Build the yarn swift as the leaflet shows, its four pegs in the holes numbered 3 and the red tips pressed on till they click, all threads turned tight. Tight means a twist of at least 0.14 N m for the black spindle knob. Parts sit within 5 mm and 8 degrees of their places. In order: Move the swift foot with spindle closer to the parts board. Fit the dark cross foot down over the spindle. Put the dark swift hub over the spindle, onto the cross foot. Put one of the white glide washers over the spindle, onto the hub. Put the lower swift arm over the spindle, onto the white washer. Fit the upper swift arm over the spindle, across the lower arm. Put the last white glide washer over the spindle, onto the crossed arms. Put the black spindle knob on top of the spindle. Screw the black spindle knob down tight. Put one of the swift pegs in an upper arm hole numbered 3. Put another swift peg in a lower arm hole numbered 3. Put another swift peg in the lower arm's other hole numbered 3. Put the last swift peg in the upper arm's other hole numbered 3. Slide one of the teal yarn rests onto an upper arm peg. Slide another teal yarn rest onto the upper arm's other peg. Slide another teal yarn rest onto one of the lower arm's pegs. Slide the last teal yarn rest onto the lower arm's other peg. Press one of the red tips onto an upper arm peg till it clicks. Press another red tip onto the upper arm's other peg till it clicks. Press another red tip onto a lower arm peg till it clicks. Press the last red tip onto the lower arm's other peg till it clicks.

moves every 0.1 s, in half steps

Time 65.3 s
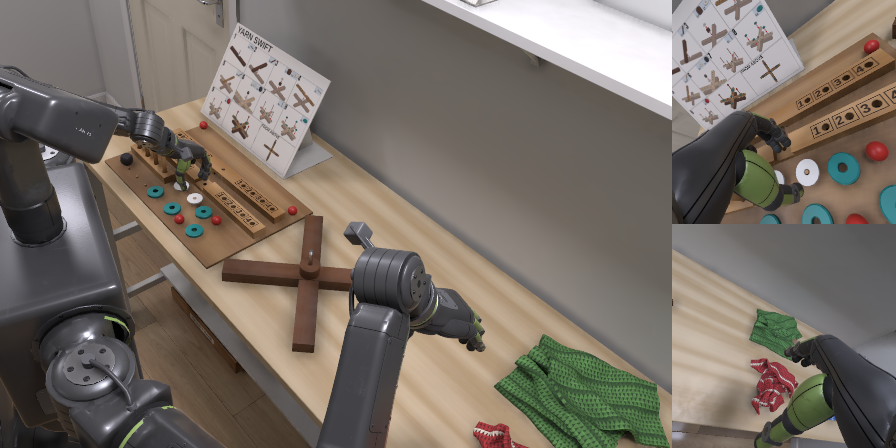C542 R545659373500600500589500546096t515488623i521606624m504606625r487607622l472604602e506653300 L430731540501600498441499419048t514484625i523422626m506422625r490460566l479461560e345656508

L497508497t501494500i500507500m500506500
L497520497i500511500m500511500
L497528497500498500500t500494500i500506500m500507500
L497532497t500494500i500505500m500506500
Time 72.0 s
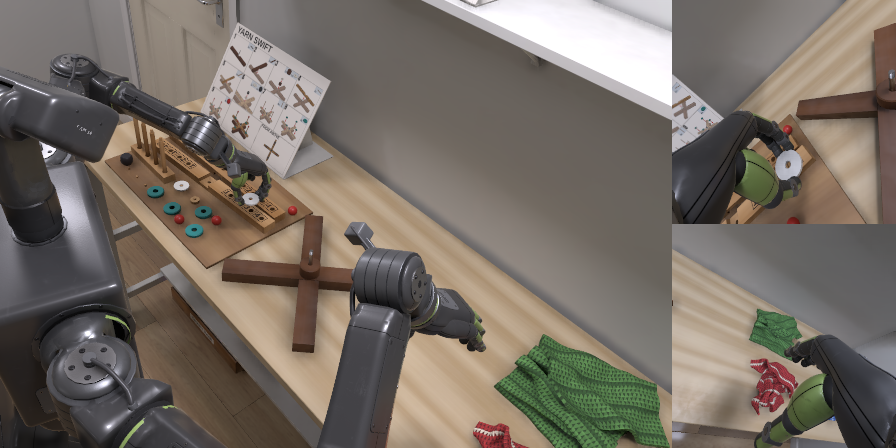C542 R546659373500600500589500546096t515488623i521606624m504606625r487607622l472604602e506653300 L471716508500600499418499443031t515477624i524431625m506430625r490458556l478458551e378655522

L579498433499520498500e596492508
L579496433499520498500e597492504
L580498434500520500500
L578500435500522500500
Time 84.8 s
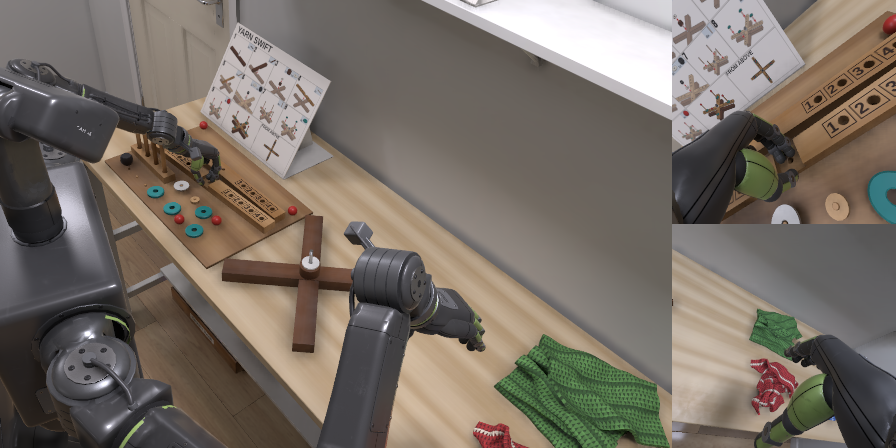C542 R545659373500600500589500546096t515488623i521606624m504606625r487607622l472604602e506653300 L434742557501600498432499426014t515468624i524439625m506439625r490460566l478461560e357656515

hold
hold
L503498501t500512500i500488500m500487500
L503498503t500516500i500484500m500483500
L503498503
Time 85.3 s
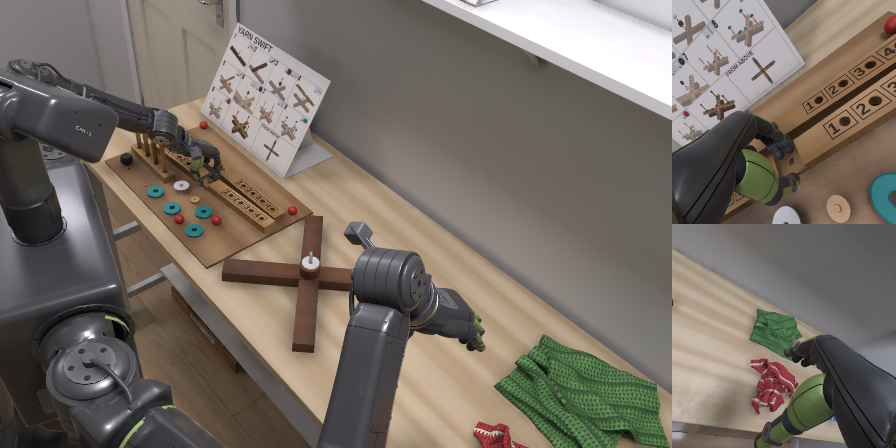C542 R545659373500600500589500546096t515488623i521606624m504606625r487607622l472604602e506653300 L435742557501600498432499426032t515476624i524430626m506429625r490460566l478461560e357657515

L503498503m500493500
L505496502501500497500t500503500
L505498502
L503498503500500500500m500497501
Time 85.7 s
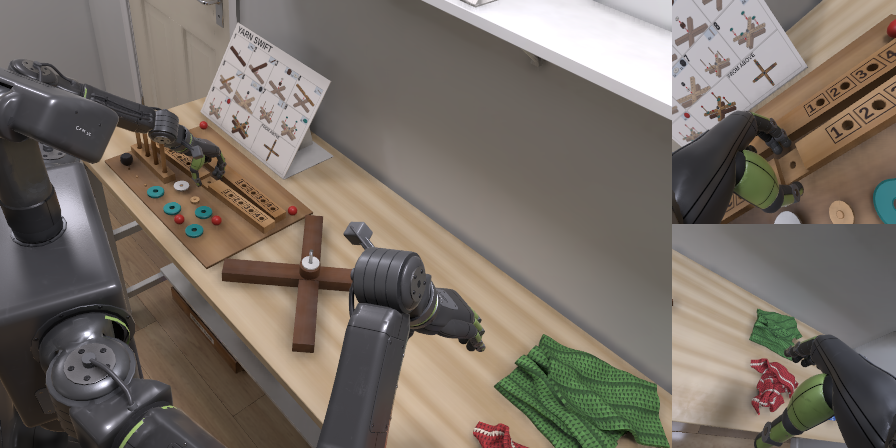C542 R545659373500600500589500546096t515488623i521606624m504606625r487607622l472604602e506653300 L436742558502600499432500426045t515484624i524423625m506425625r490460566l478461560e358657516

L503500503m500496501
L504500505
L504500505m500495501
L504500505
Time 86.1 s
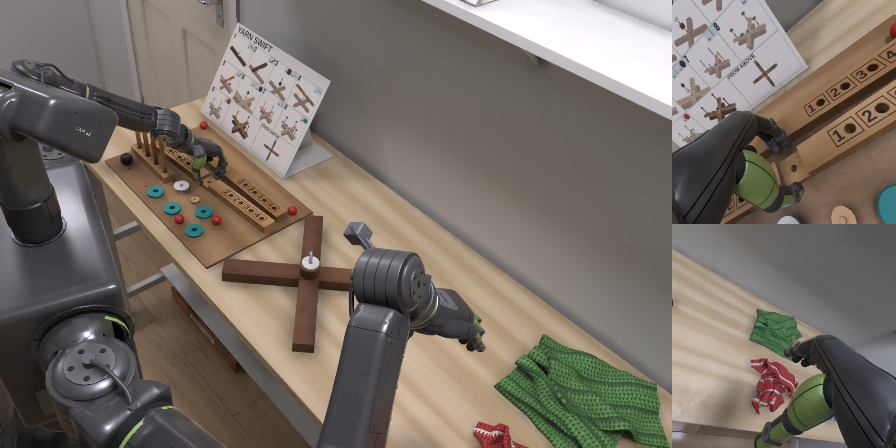C542 R545659373500600500589500546096t515488623i521606624m504606625r487607622l472604602e506653300 L437742559502600499432500426045t515484624i524423625m506425625r490460566l478461560e359657516

L504500505m500495501
Lm500495501
L500498500m500494501
L499490498
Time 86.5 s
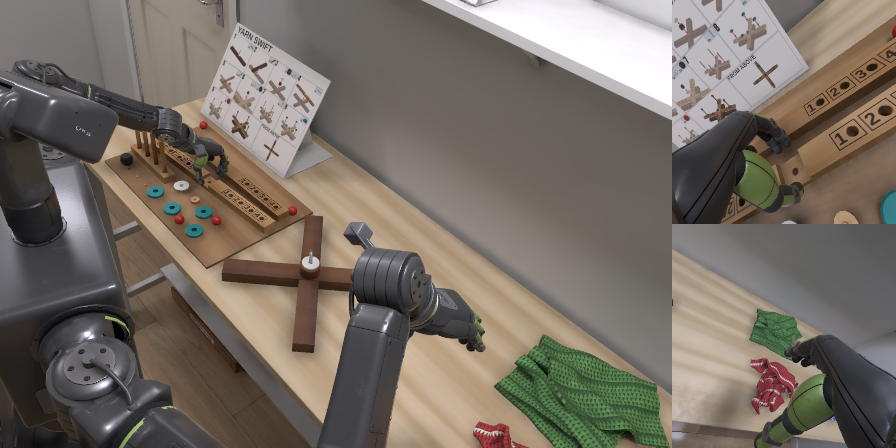C542 R545659373500600500589500546096t515488623i521606624m504606625r487607622l472604602e506653300 L437742560502600499432500426046t515484624i524423625m506423625r490460566l478461560e359657516

L499482498
L497480497m500499500
L493484494t500502500i500498500m500501499
L492490493m500502499
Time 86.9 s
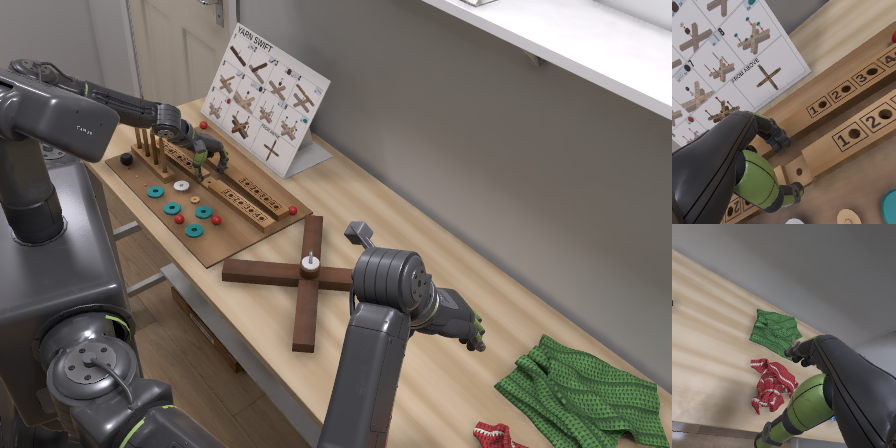C542 R546659373500600500589500546096t515488623i521606624m504606625r487607622l472604602e506653300 L437739560501600499432500426049t515484624i524422625m506419626r490460566l478461560e358657516

L494494492
hold
L497498497
hold
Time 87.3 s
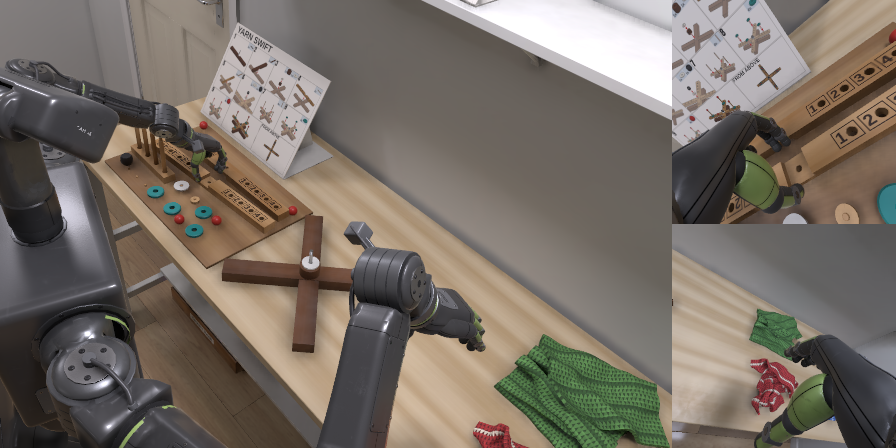C542 R545659373500600500589500546096t515488623i521606624m504606625r487607622l472604602e506653300 L436738559501600498432500426050t515486624i524421625m506420625r490460566l478461560e357656515

hold
L499508498t500495500i500504500m500505500
L499518498
L498524496t500499500i500501500m501500500
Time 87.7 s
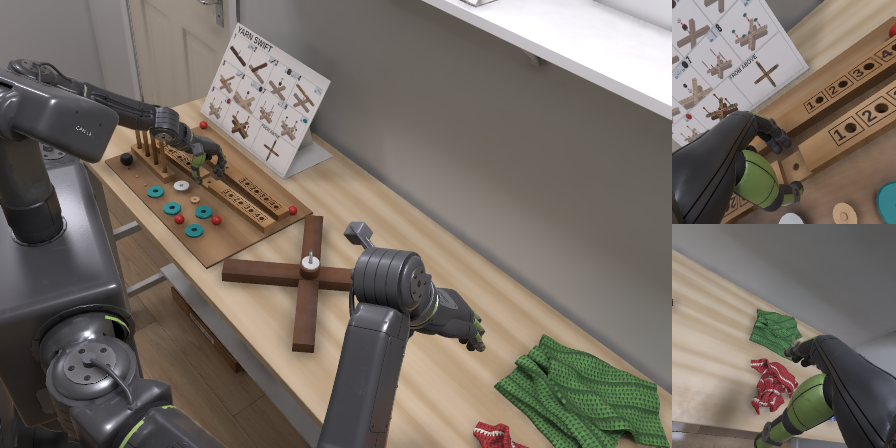C542 R545659373500600500589500546096t515488623i521606624m504606625r487607622l472604602e506653300 L436741559501600498432500426043t515482624i524424625m506424625r490460566l478461560e357657516

L499522498t500491499i500505499m500503499r500500499l501500499
L499516498t500501500i500501500m500500501r500500501l501500500
L497510499t500493499i500504499m500504499r500500499l500500499
Lt500503501i500498501m500499501r500500501l500500501
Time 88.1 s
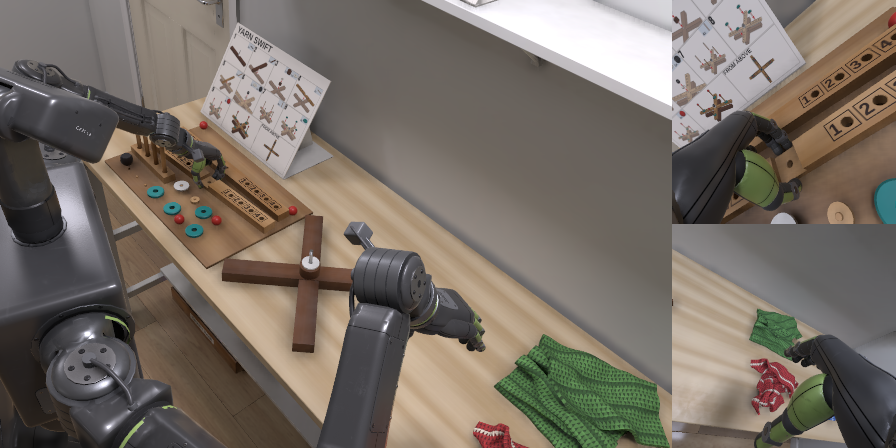C542 R545659373500600500589500546096t515488623i521606624m504606625r487607622l472604602e506653300 L436745559501600498432500426037t515479624i524427625m506427625r490460566l479461559e359657516

L499500498i500499500
Lt500504501m500497501
Lt500502500
Ll500500499
Lm500497500
hold
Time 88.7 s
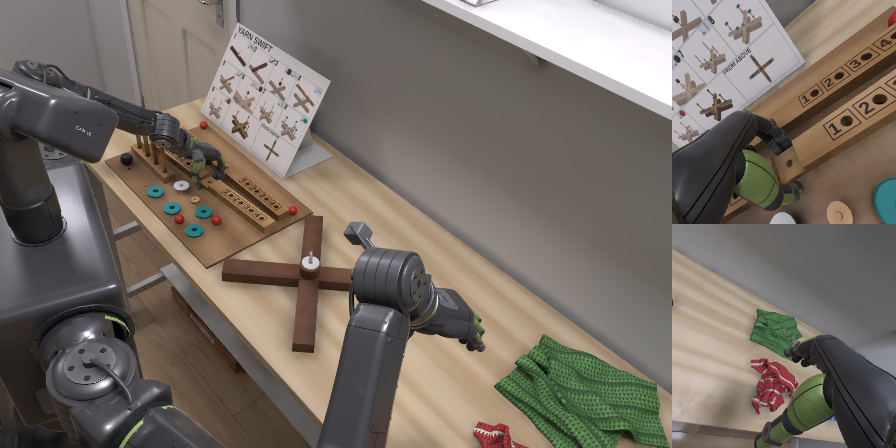C542 R545659373500600500589500546096t515488623i521606624m504606625r487607622l472604602e506653300 L436745559501600498432500426042t515482624i524425625m506425625r490460566l478461559e359657516

Lt500494500i500504500m500504500
hold
Li500504500
Lt500501500i500499500
L499498498t501486497i499506499m500506498r500500498
Lt502472491i499513497m499513495r500500497l501500497
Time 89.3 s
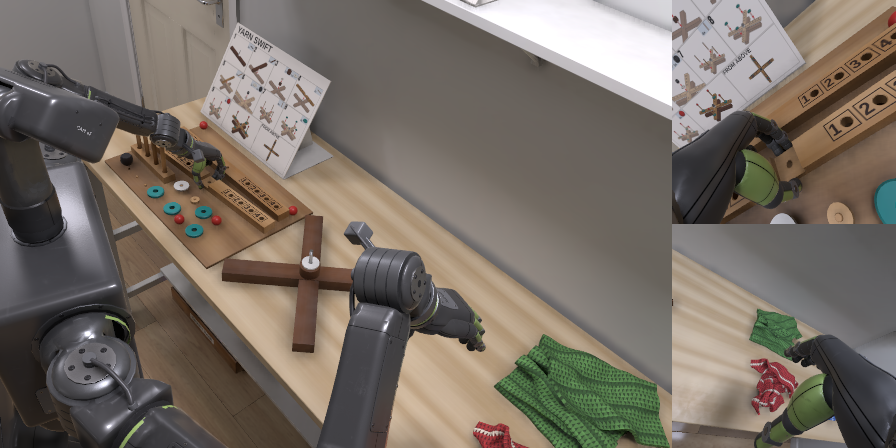C542 R546659373500600500589500546096t515488623i521606624m504606625r487607622l472604602e506653300 L436745559501600498432500426035t515479625i524428625m506428625r490460566l478461559e359657516

Lt504462485i498519495m499518493
Lr500500497
Lt504464486i498519495m500518493r500500497l501499497
hold
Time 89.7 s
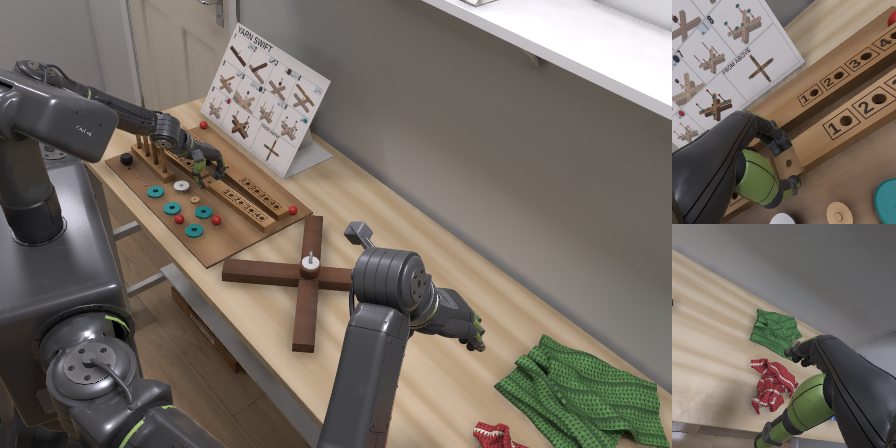C542 R545659373500600500589500546096t515488623i521606624m504606625r487607622l472604602e506653300 L436745559501600498432500426032t515476624i523429625m506429625r490460562l479461556e359657516

Lr500500497
L499494498r500500497l500500498
L499478498
L501456497
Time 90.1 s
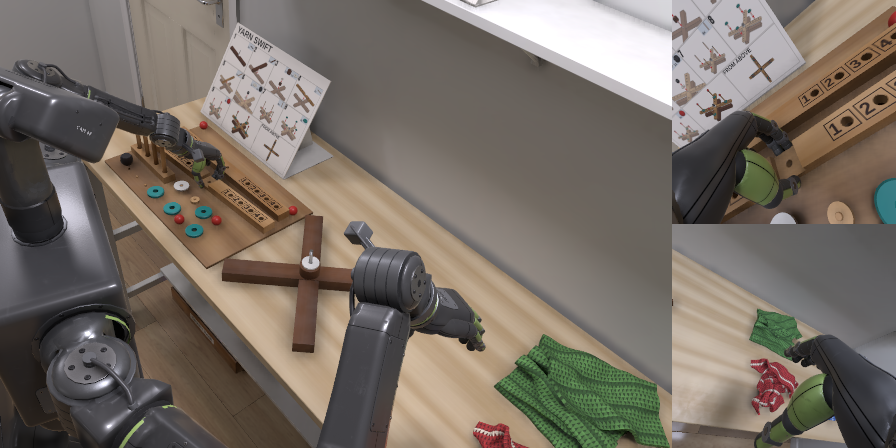C542 R546659373500600500589500546096t515488623i521606624m504606625r487607622l472604602e506653300 L436744559501600498432500426032t515476624i524429625m507429625r490460559l479460553e359657516

L505430491r500499498l500499498
L513412481
L532414461500510500500
L553428438500522500500r499499499l500499499
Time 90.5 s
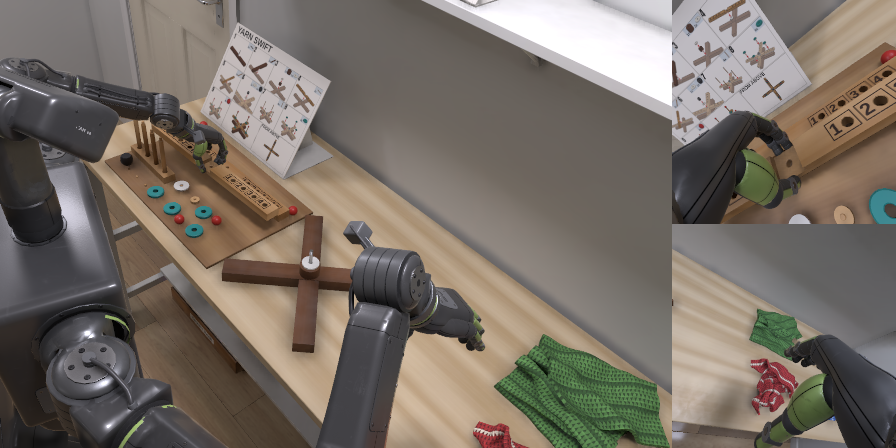C542 R545659373500600500589500546096t515488623i521606624m504606625r487607622l472604602e506653300 L438730556502600499432500427032t515476624i524429625m507429625r491459557l479459551e354655514

L566440428500526500500
L568448424500524500500
L569458421500520500500r500498499
L570464417500520500500
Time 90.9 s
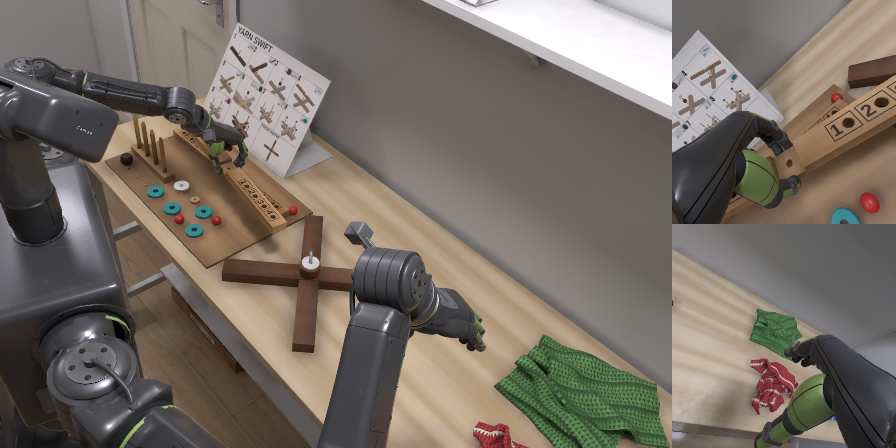C542 R546659373500600500589500546096t515488623i521606624m504606625r487607622l472604602e506653300 L454717539501600499419500442032t515476624i524429625m507429625r490458556l478458551e359656516

L571472416500524500500
L573480415500528500500e561502522
L575488414500530500500e570500523
L573494415499528498500e573502519
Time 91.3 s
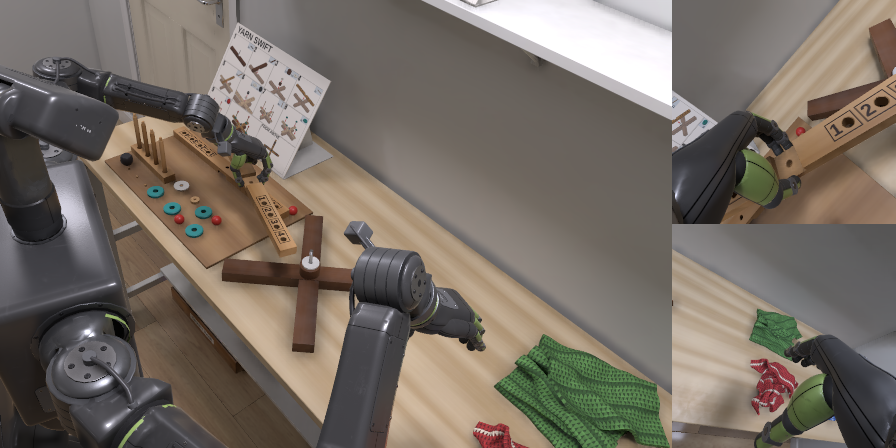C542 R546659373500600500589500546096t515488623i521606624m504606625r487607622l472604602e506652300 L470714521500600499409500459032t515476624i524429625m507429625r490457556l478458551e372656521

L574496413499526498500e582504515
L574496413500526500500e589504512
L572496414500526500500e593504505
L572498414500526500500e595502500
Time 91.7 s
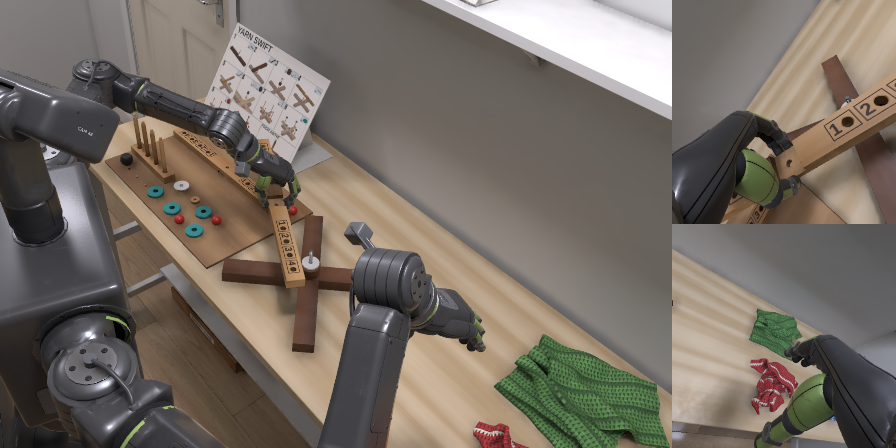C542 R546659373500600500589500546096t515488623i521606624m504606625r487607622l472604602e506653300 L486714502500600499402499478032t515476624i524429625m507429625r490457556l478458551e391657523

L570496419499530498500
L567500421499532498500
L558504429499526498500
L551510439499516498500
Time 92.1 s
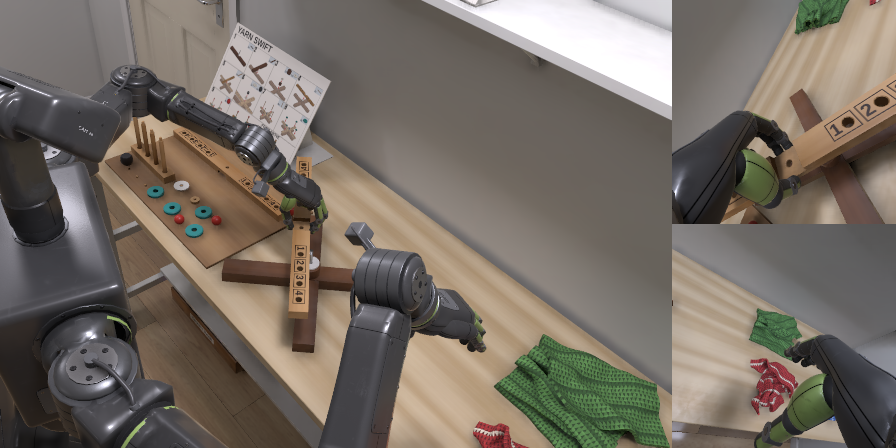C542 R546659373500600500589500546096t515488623i521606624m504606625r487607622l472604602e506653300 L501715486500600499400500499032t515476624i524429625m507429625r490457556l478458551e409658522

L533516458500508500500
L518520476
L505512491
L499502498499500498500
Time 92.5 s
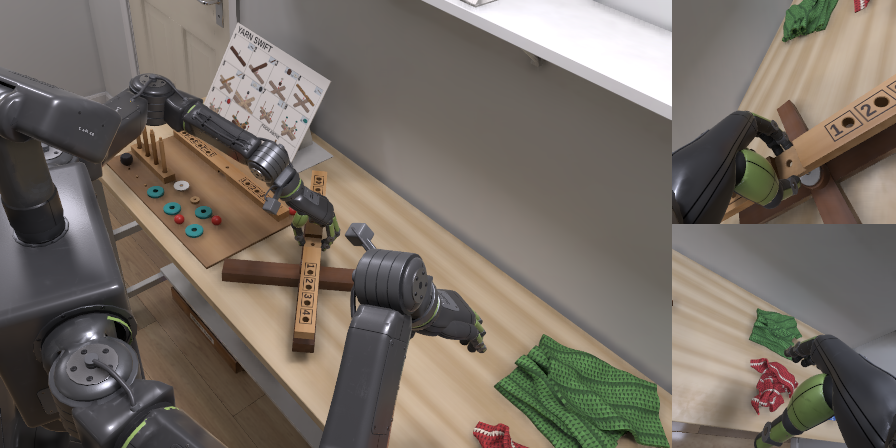C542 R546659372500600500589500546096t515488623i521606624m504606625r487607622l472604602e506653300 L506719480499600499400499503032t515476624i524429625m507429625r490457556l478458551e417661519

hold
hold
hold
hold
